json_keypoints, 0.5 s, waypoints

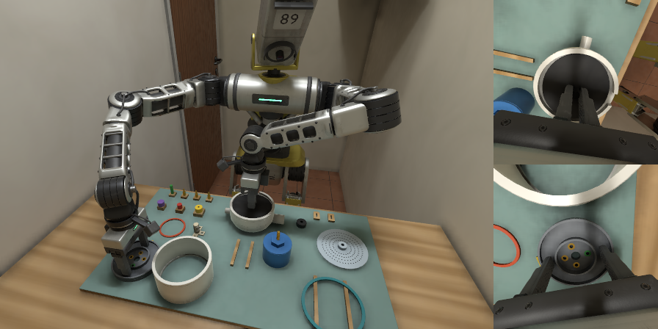R 545 -284 33, 0 0 -100, 100 2 0, 77. L 337 -15 84, 0 0 -100, -100 2 0, 12. Base. Camera 915 73 583, -83 -15 -53, -19 98 1
{"right": {"points": [545.1, -283.8, 153.0, 496.3, -285.1, 33.1, 593.5, -282.9, 32.9]}, "left": {"points": [336.7, -15.6, 204.1, 320.5, -15.2, 84.1, 352.6, -15.7, 84.0]}, "base": [0.0, 0.0, 0.000]}

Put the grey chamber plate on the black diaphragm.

{"right": {"points": [544.8, -284.6, 152.7, 500.4, -285.8, 32.8, 588.6, -283.9, 32.6]}, "left": {"points": [337.2, -15.7, 203.3, 321.6, -15.3, 83.3, 352.2, -15.7, 83.3]}}
